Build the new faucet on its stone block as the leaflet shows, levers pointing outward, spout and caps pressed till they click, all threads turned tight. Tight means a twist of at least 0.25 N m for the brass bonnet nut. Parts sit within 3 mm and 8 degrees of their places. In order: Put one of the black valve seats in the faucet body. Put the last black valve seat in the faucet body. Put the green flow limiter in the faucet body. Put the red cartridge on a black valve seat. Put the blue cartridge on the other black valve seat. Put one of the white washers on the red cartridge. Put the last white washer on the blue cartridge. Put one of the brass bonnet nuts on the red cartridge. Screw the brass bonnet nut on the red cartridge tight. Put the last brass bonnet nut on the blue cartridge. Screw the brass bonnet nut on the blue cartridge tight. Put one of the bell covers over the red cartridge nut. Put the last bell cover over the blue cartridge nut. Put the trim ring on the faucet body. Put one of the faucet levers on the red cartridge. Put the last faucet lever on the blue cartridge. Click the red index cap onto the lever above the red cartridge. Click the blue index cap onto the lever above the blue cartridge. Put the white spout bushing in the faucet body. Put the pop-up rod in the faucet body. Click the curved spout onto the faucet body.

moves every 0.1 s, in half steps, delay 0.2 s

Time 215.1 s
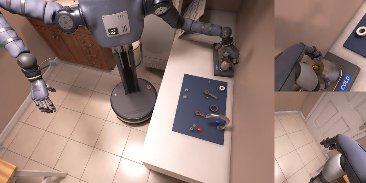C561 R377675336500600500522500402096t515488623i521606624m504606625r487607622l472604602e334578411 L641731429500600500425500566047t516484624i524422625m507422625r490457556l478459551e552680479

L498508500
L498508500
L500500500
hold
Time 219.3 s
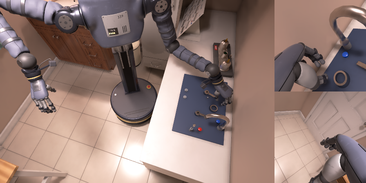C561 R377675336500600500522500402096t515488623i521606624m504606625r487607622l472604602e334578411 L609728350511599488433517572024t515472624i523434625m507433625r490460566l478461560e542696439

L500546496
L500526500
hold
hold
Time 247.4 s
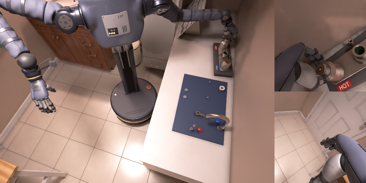C561 R377675336500600500522500402096t515488623i521606624m504606625r487607622l472604602e334578411 L651724478496599510402494520024t515474624i525435626m506434625r490457556l478458551e551674488

hold
L500500500500500500500
hold
hold
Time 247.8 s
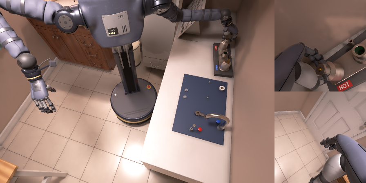C561 R377675336500600500522500402096t515488623i521606624m504606625r487607622l472604602e334578411 L651724478497599510402494520024t515474624i525435626m506434625r490457556l478458551e551674488

hold
L500498500500500500500
hold
hold
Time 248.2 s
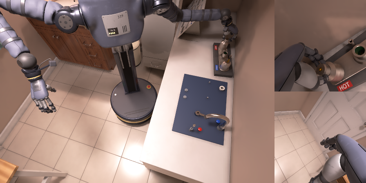C561 R377675336500600500522500402096t515488623i521606624m504606625r487607622l472604602e334578411 L651724478497599510402495520024t516474625i525435626m506434625r490457556l478458551e550674488

hold
L500500500t501484496i498509498m500507498
Lt500495499i499503499m500502499
Lt500501500i500499500m500499500
Lt500502500i500498500m500498500
Lt500503500i500497500m500497500
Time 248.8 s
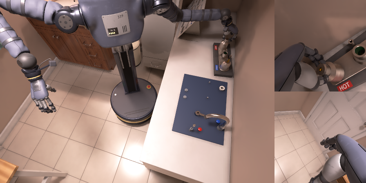C561 R377675336500600500522500402096t515488623i521606624m504606625r487607622l472604602e334578411 L651724478497599510402495520025t516475625i524435626m506434625r490457556l478458551e550674488

Lt500504500i500495500m500496500
Lt500506500i500491500m500493500r500502504l500500503
Lt500504500i499493500r500501503l501502505
Lr500502507l501503504
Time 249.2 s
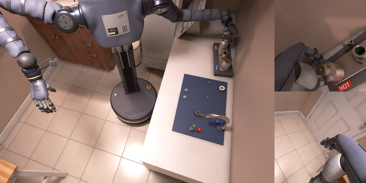C561 R377675336500600500522500402096t515488623i521606624m504606625r487607622l472604602e334578411 L651724478497599510402495520032t515478625i525431626m506430625r490457556l478458551e550674488

Ll501502504
L498498500t500501500i500499500m500499500r500501505l500501504
L496488502500500502500m500499500r500500502l500500502
L492474500r500500502l500500502
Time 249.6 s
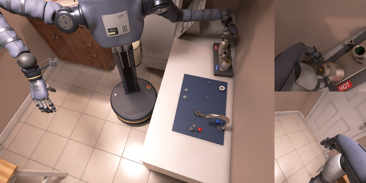C561 R377675336500600500522500402096t515488623i521606624m504606625r487607622l472604602e334578411 L651724478497599510402495520042t515482625i524424626m506425625r490460563l479461556e550674488

L489446485
L482430467500498500500
L471444444498490500500
L460474426498484502500
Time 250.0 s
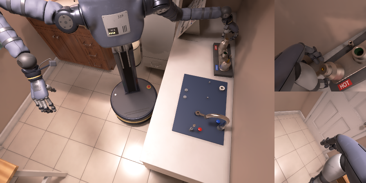C561 R377675336500600500522500402096t515488623i521606624m504606625r487607622l472604602e334578411 L650718477496599510402494520044t515483625i524424626m506424625r490460566l478461559e550673490

L454498412498482502500
L455510408496482500500
L453514408496484500500
L453514408496484500500
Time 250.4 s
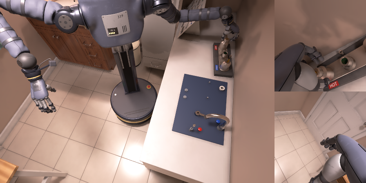C561 R377675336500600500522500402096t515488623i521606624m504606625r487607622l472604602e334578411 L641711462495600509401494511044t515483625i524424626m506424625r490460566l478461560e546677488

L453514408496484500500
L453514408496484500500
L453516408498484500500
L451516407498486502500
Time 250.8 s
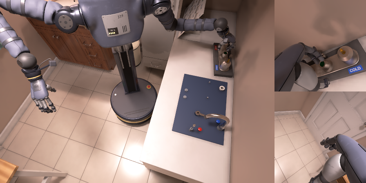C561 R377675336500600500522500402096t515488623i521606624m504606625r487607622l472604602e334578411 L631714442495600505400495498044t515483625i524424626m506424625r490460566l478461560e542685478

L453514408496486502500
L453514408496484500500
L453514408496484500500
L451516407498484500500
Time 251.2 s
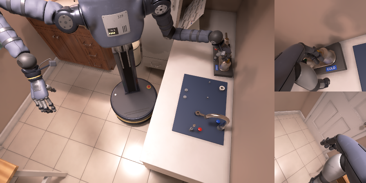C561 R377675336500600500522500402096t515488623i521606624m504606625r487607622l472604602e334578411 L621717422495600502401495487044t515483625i524424626m506424625r490460566l478461560e539692466

L451516407498484500500e487516435
L453514408496484500500e493512440
L452514410496486500500e505504448
L452516410496486500500e501504444
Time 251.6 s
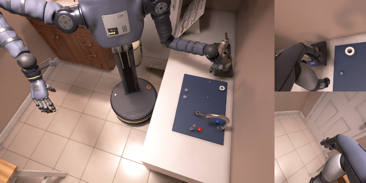C561 R377675336500600500522500402096t515488623i521606624m504606625r487607622l472604602e334578411 L610720402495600500403495475044t515483625i524424626m506424625r490460566l478461560e535696452

L452516410498484500500e489504431
L451514407498484500500e480502421
L451514407496484500500e478498421
L453516408496484500500
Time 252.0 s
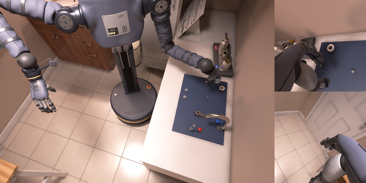C561 R377675336500600500522500402096t515488623i521606624m504606625r487607622l472604602e334578411 L600723382496600497407495464044t515483625i524424626m506424625r490460566l478461560e534698439

L452514410496484500500
L452514410496484500500
L454516414496482500500
L458520422496482500500
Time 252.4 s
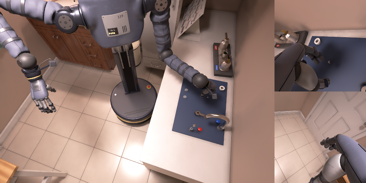C561 R377675336500600500522500402096t515488623i521606624m504606625r487607622l472604602e334578411 L589726362497600494412495453044t515483625i524424626m506424625r490460566l478461560e529696421

L467534438
L478548455
L489550477
L496538494
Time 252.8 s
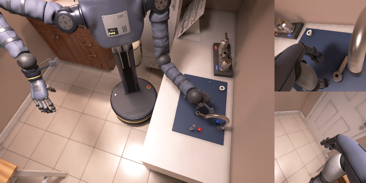C561 R377675336500600500522500402096t515488623i521606624m504606625r487607622l472604602e334578411 L580731345498600492418494443044t515483625i524424626m506424625r490460566l478461560e524692407

L498520500
L500506500
hold
hold
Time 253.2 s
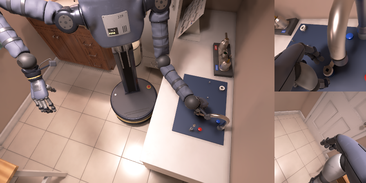C561 R377675336500600500522500402096t515488623i521606624m504606625r487607622l472604602e334578411 L579740342498600492418494443044t515483625i524424626m506424625r490460566l478461560e523692405

L500512502500494500500
L502522502500490500500
L502528500
L502528498
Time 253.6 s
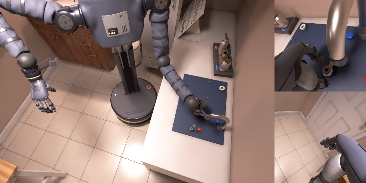C561 R377675336500600500522500402096t515488623i521606624m504606625r487607622l472604602e334578411 L579741342498600491419494441044t515483625i524424626m506424625r490460566l478461560e523691405

L500526500
L500520500
hold
L500502500
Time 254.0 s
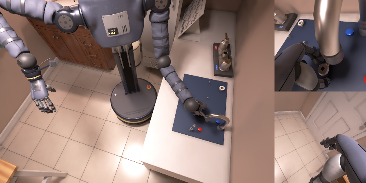C561 R377675336500600500522500402096t515488623i521606624m504606625r487607622l472604602e334578411 L579747342499600491420494440044t515483625i524424626m506424625r490460566l478461560e524691404

hold
Lt500494500i500506500m500505500
hold
Lt500494500i500506500m500505500
Lt500495500i500506500m500505500
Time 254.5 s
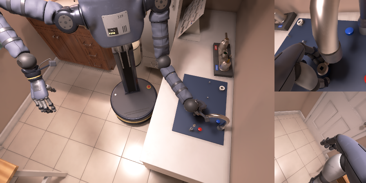C561 R377675336500600500522500402096t515488623i521606624m504606625r487607622l472604602e334578411 L579748342499600491420494440039t515480625i524427626m506426625r490460566l478461560e524691404

Lt500495500i500506500m500505500
Lt500495500i500507500m500505500
Lt500500499i500501499m500505500
Lt500494499i499505499m500502500
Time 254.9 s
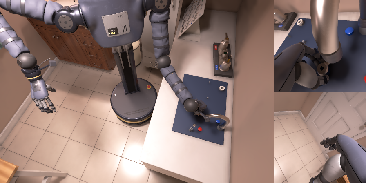C561 R377675336500600500522500402096t515488623i521606624m504606625r487607622l472604602e334578411 L579748342499600491420494440028t515475625i524432626m506432625r490460566l478461560e524691404

Lt501485496i499508498m500504498r500500498l501500498
Lt501478494i498512497m500507497r500500497
Lt501482495i499510497m500506497l501500497
Lr500500497
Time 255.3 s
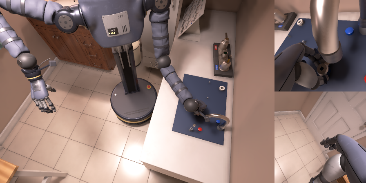C561 R377675336500600500522500402096t515488623i521606624m504606625r487607622l472604602e334578411 L579748342499600491420494440026t515474625i524433626m506434625r490460565l479461559e524691404

Lr500500497l501500497
Lt503483496
Lr500500497l500500498
L500492500l500500498
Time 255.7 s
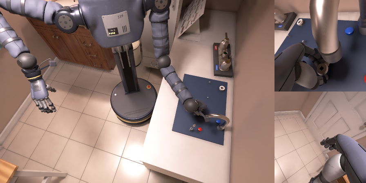C561 R377675336500600500522500402096t515488623i521606624m504606625r487607622l472604602e334578411 L579748342499600491420494440025t514474624i525434626m507434625r490460561l479461555e524691404

L500478500
L504462506r500499498l500499498
L511450515498506500500
L526452535498516500500t503481495i498511497m499507498r500499498e514518545
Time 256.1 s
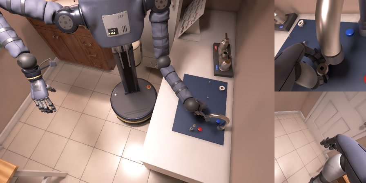C561 R377675336500600500522500402096t515488623i521606624m504606625r487607622l472604602e334578411 L579745342499600491420494440025t515474625i525434626m507434625r490460559l479461553e524691404

L543462562498526500500t503479494i497512497m499508497r500499499l500499499e524526575
L556470579498532498500t503477492i497513496m499509496r500499499e543526600
L560472583496534498500t503477493l500499499e566516617
L558472583496536498500i498514496r499499499e564506617
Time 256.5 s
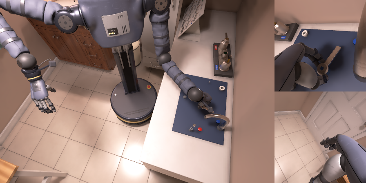C561 R377675336500600500522500402096t515488623i521606624m504606625r487607622l472604602e334578411 L586736351497599490413493452025t515473625i524433626m506434625r490459557l478459552e526695413

L558472583496536498500t503478493e549498611
L558472581496536498500e539490604
L558470581496534498500e537482600
L558470583496534498500
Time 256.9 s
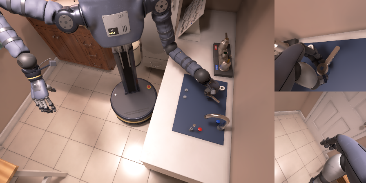C561 R377675336500600500522500402096t515488623i521606624m504606625r487607622l472604602e334578411 L598730369496599488403493477024t515473624i524433626m506434625r490458556l478459551e538697437

L558472583496534498500
L558472581498536498500
L558470581498536498500
L558470581496534498500
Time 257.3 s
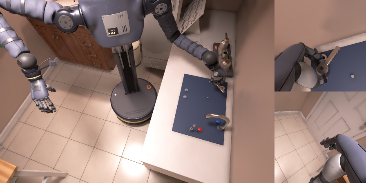C561 R377675336500600500522500402096t515488623i521606624m504606625r487607622l472604602e334578411 L611724387494599487400495503024t515473624i524433626m506434625r490458556l478459551e546691459

L558472581496534500500
L558472581496534500500
L558472581496536498500
L556472583496536498500
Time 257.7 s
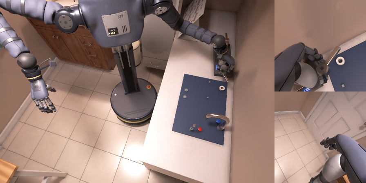C561 R377675336500600500522500402096t515488623i521606624m504606625r487607622l472604602e334578411 L623718404491599487405496530024t515473624i524433626m506434625r490458556l478459551e552681477

L556470581496534498500
L550476573496532498500
L541486558498528498500
L528500539498520498500
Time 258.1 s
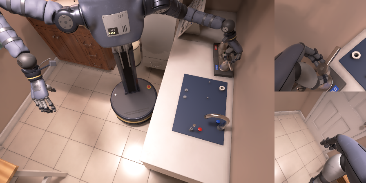C561 R377675336500600500522500402096t515488623i521606624m504606625r487607622l472604602e334578411 L636712421490599487415498553024t515473624i524433626m506434625r490458556l478459551e557668489

L515516521
L505522510500502500500
hold
L500502500
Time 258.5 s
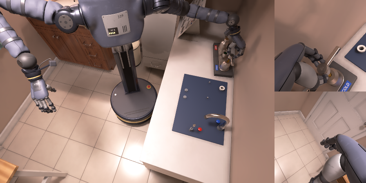C561 R377675336500600500522500402096t515488623i521606624m504606625r487607622l472604602e334578411 L641713429489598487422500563024t515473624i524433626m506434625r490458556l478459551e560664491

hold
hold
L500504500498504500500
L500510500494506500500
L500512500494506502500
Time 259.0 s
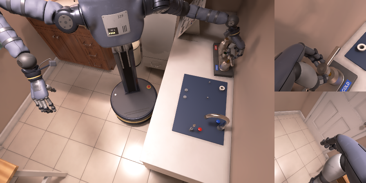C561 R377675336500600500522500402096t515488623i521606624m504606625r487607622l472604602e334578411 L641714429489599487422499563024t515473624i524433626m506434625r490458556l478459551e560665491

L500512500496504502500
L500506500498502500500
hold
hold
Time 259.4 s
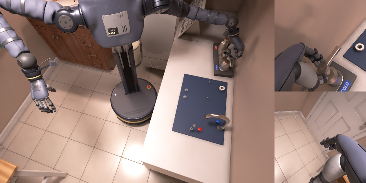C561 R377675336500600500522500402096t515488623i521606624m504606625r487607622l472604602e334578411 L641717429488598484425501566024t515473624i524433626m506434625r490458556l478459551e560666489

hold
hold
L500502500
L500506500
L500508500
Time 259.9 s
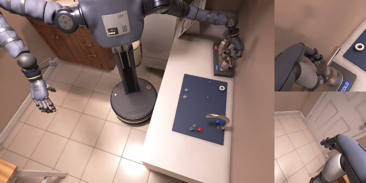C561 R377675336500600500522500402096t515488623i521606624m504606625r487607622l472604602e334578411 L641717429488598484425502566024t515473624i524433626m506434625r490458556l478459551e560666489

L498508500
L498508500
L500510500
L500510500
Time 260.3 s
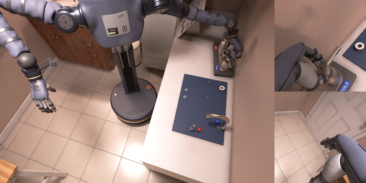C561 R377675336500600500522500402096t515488623i521606624m504606625r487607622l472604602e334578411 L641719429488598484425501566024t515473624i524433626m506434625r490458556l478459551e560667489

L500510500t502478493m500509497r500499499
L500510500
L500510500
L500508500
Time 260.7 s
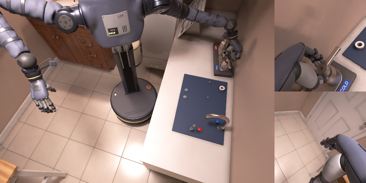C561 R377675336500600500522500402096t515488623i521606624m504606625r487607622l472604602e334578411 L641721429488598484425501566024t515473624i524433626m506434625r490458556l478459551e559668488

L498508500
L498510500
L500510500
L500510500
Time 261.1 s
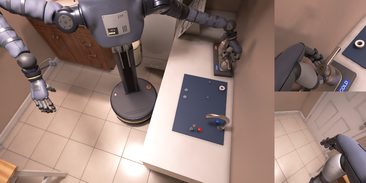C561 R377675336500600500522500402096t515488623i521606624m504606625r487607622l472604602e334578411 L641723429488598484425502566024t514473624i524433626m506434625r490457556l478459551e559669487

L500508500
L498510500
hold
L502500500
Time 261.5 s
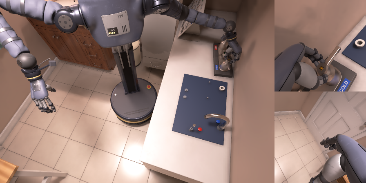C561 R377675336500600500522500402096t515488623i521606624m504606625r487607622l472604602e334578411 L641724429488598483425502566024t514473624i524433626m506434625r490457556l478459551e559669487

hold
L500502500
hold
hold
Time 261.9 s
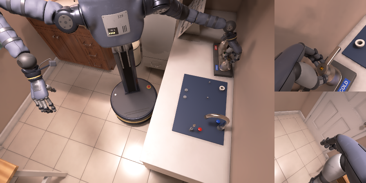C561 R377675336500600500522500402096t515488623i521606624m504606625r487607622l472604602e334578411 L642724429488598484425502566024t514473624i524434626m506434625r490457556l478459551e559669487

hold
Lt502483496i498511497m500506498
Lt501494499i499504499m500502499
Lt500501500i500499500m500499500
Lt500502500i500498500m500498500
